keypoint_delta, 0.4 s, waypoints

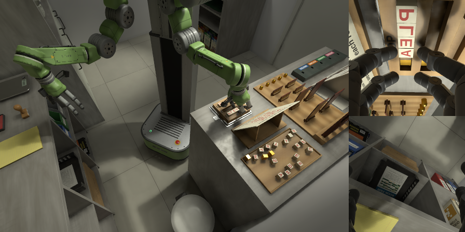R -522 617 540, 0 100 0, 89 0 -45, 126, tips 18 -74 147, 18 74 147, -18 74 147, -18 -74 147. L 288 676 553, 31 94 18, -50 0 87, 23, tips 18 19 147, 18 -19 146, -18 -18 146, -18 18 146. Base. Camera 736, -3 80 60, 100 4 0

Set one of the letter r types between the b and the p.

R500500500500500500500500500 L567396435511473549528479549t500500500i500499500m500498500r500502500 B500500500
